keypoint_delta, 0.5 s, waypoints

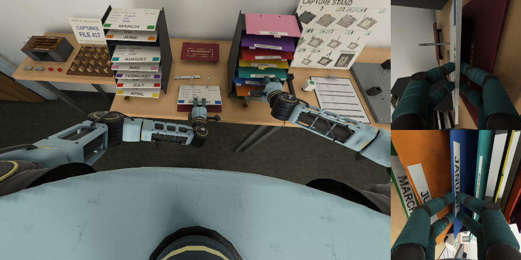R 322 505 442, 11 48 87, 5 -88 48, 0, tips 19 -7 131, 19 7 130, -19 7 130, -19 -7 131. L 19 573 391, 3 34 94, -1 94 -34, 1, tips 19 9 131, 19 -8 130, -19 -8 130, -19 9 130. Base. Head 4 67. Camera 615, 0 92 39, 100 0 0

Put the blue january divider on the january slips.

R499529430500438530499425521t500518490i500476485m500475485r500524485 L500498497500516494500483506t500510500i500492500m500492500r500509500 B500500500
